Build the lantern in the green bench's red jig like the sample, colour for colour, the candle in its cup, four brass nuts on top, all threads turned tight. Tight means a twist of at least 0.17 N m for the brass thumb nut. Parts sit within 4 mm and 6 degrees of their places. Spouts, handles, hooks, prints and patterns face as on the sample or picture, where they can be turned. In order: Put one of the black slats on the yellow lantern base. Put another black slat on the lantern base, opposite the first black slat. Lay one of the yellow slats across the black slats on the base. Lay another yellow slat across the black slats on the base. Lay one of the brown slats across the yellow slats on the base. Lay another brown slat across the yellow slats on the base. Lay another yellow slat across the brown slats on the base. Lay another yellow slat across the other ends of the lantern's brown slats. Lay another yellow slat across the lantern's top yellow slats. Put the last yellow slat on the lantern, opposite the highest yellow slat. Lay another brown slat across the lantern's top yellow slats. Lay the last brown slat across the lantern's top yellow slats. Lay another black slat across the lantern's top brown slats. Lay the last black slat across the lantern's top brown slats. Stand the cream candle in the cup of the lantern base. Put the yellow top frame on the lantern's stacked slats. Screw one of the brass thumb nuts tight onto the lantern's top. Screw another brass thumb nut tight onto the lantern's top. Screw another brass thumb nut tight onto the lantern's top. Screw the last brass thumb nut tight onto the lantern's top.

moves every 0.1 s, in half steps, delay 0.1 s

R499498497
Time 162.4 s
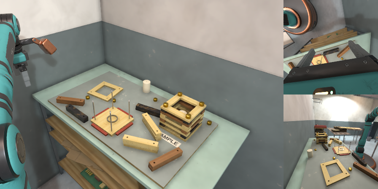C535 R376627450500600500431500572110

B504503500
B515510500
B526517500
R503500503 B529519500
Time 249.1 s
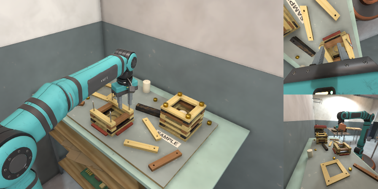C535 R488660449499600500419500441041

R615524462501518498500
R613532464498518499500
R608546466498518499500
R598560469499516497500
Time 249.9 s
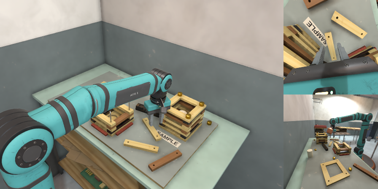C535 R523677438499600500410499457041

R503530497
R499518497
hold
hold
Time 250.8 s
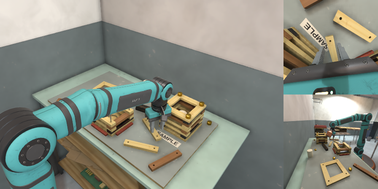C535 R524686438500600500409500458041

R499546497
R499532497
R498516499500500500500
R498504499
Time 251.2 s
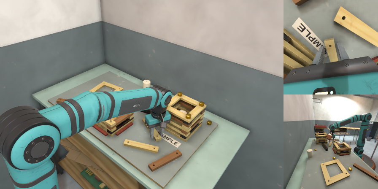C535 R524695438500600500409500458041

hold
R499496497500500500494
hold
R499498497500500500494
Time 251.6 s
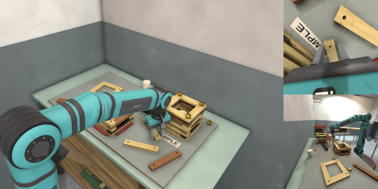C535 R524696438500600500409500458035

hold
R500498500500500500494
hold
R500498500500500500494
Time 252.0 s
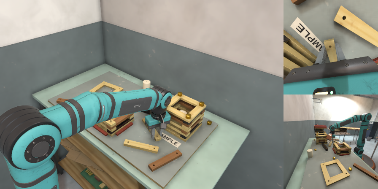C535 R524696438500600500409500458029

hold
hold
R499482497
R499460497
R498424499
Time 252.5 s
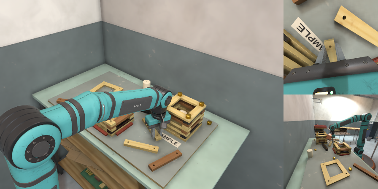C535 R524695438500600500409500458028

R496396501
R486378504500506500500
R475374506500510500500
R453382513500520500500
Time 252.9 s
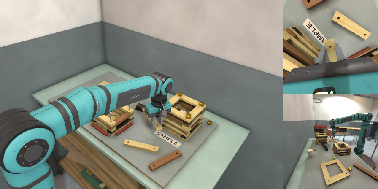C535 R522676438500600500408500460028

R433396521500528500500
R413422529500536500500
R401446533500540500500
R394470535502544501500
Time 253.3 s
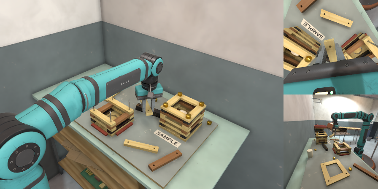C535 R510659443500600500403500478028

R392486536502544501500
R392494534502546501500
R392494534502544501500
R392492534501544503500
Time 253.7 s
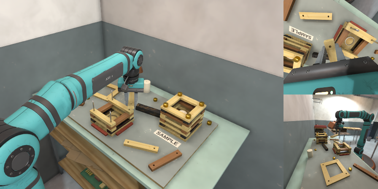C535 R491656449501600500400501506028

R394494535501544503500
R394494535499546502500
R394496535500546500500
R394496535500544500500
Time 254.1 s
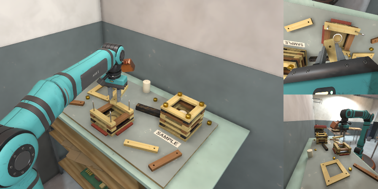C535 R471655456500600500406500534028

R399496532502542501500
R412498528502536501500
R426500523502530501500
R445502517502524501500
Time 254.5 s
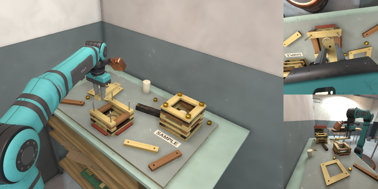C535 R454655462501600500418501557028

R460504511501518503500
R477506505
R491508501500504500500
hold
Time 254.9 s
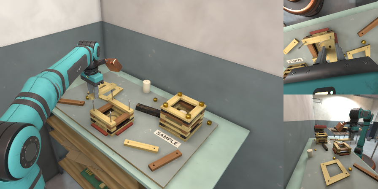C535 R447657465500600500424500565028

hold
R499498496
hold
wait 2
R499504497
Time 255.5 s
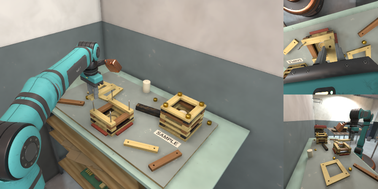C535 R447658465500600500424500565028

R499512497
R499518497
R501520496
R501526496
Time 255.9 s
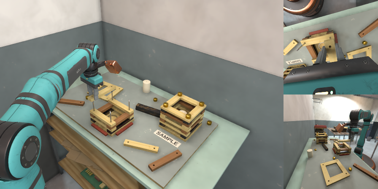C535 R447660465500600500424500565028

R501538498
R499552497
R499562497
R499556496
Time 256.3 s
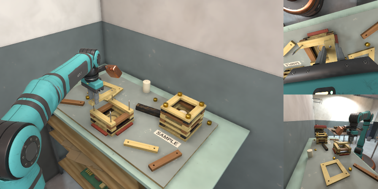C535 R447667465500600500424500565028

R501544498
R501528498
R501516498
hold
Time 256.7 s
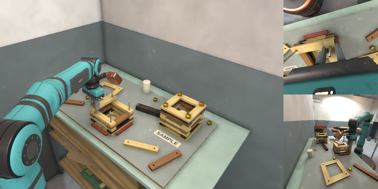C535 R447676465500600500424500565028

hold
hold
R501500498500500500513
hold
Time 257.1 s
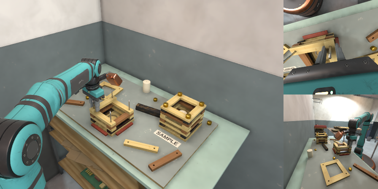C535 R447677465500600500424500565028

hold
R499496497
R499488497
R499472497
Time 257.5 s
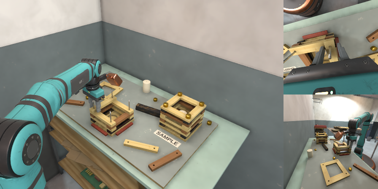C535 R447677465500600500424500565041

R499446496
R499414496
R507390492500504500500
R518382485500510500500
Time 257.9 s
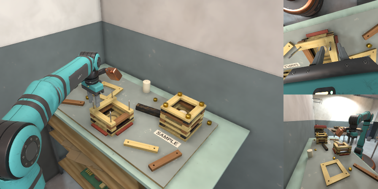C535 R447664464500600500424500566041

R538402471500520500500
R557440454500532500500
R569480444500540500500
R575510439500544500500
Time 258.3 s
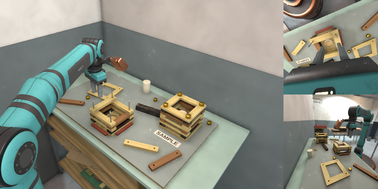C535 R454651459500600500435500576041

R576528440500544500500
R576538440500544500500
R576542442499544497500
R575542439499544497500
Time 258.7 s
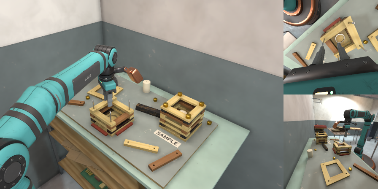C535 R470657447499600500461499592041

R575542439499542497500
R576542440500542500500
R576544442501544498500
R576544440499544497500
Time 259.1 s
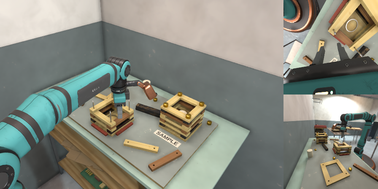C535 R482664438499600500484500599041

R574544441499544497500
R571546442498542499500
R565548449500538500500
R556548456501532498500
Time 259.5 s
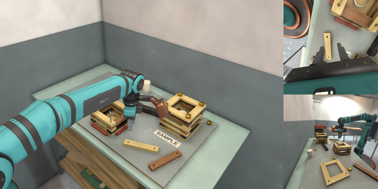C535 R495673428499600500512500599041

R542544466499524497500
R527540478499516497500
R515532486
R506522494
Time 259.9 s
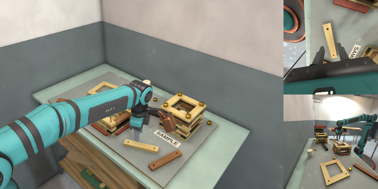C535 R502681422500600500527500596041

R501510496
R498504499500500500500
R498500499
hold
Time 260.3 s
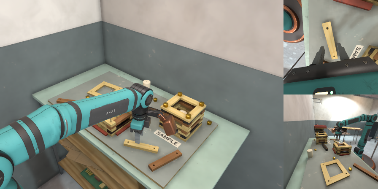C535 R503683422500600500527500596041

hold
R499514497
R499532497
R499550497
R498554499500502500500
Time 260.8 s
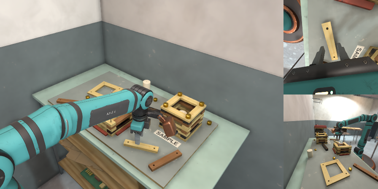C535 R503686422500600500527500596041

R498546499
R500532500
R499516497
R499506497
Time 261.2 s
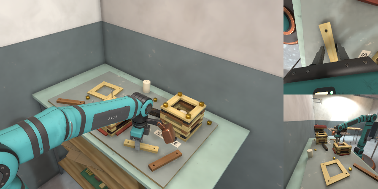C535 R503695422500600500528500596041

hold
R500498500500500500494
hold
R498498499500500500494
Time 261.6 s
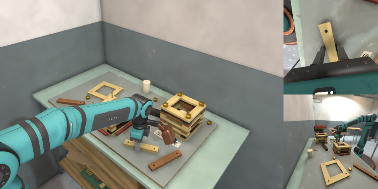C535 R503696422500600500528500596035

R499498497
R499498497500500500494
hold
R498498499500500500494
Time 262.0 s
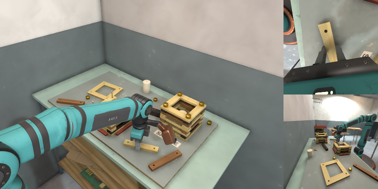C535 R503696422500600500528500596029

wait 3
R501482498
R500462500500498500500
R497428503501494498500
R490404509501490498500
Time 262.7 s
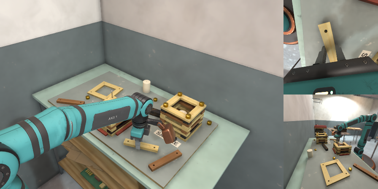C535 R503693422500600500528500596028

R483390519500478500500
R473392529500468500500
R468412535500460500500
R466430537502458501500
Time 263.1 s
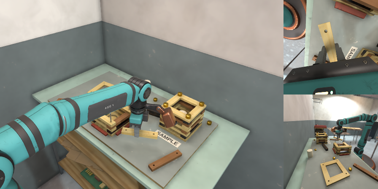C535 R500676425501600500516500599028

R465450539501458503500
R466460541499458502500
R464468540500458500500
R464470540500456500500
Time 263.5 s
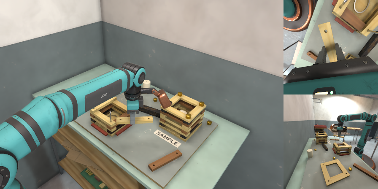C535 R494664433500600499485501599028

R465470539502456501500
R467470539502456501500
R467470539502458501500
R465472539500458500500
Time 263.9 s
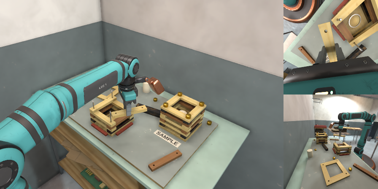C535 R487659441501600500458500591028

R465474539499458502500
R465478539499458502500
R468484535502462501500
R472492530502466501500
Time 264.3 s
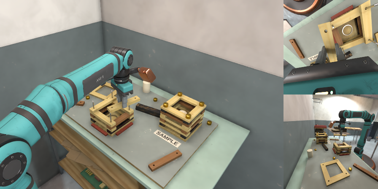C535 R481655448500600499435501576028

R480502521502474501500
R486512514500482500500
R494516506
R497512501
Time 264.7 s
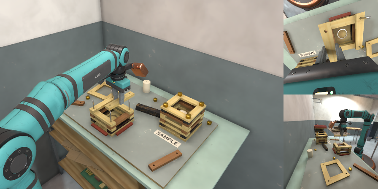C535 R478656452500600500425500566028

hold
R499500497
hold
hold
hold
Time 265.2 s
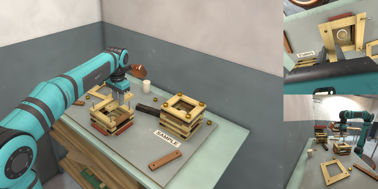C535 R478658453500600500424500565028

R501504498
R501512498
R501518498
R499520497
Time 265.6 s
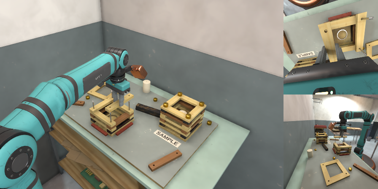C535 R478659453500600500424500565028

R499528497
R499538497
R499552497
R499562497
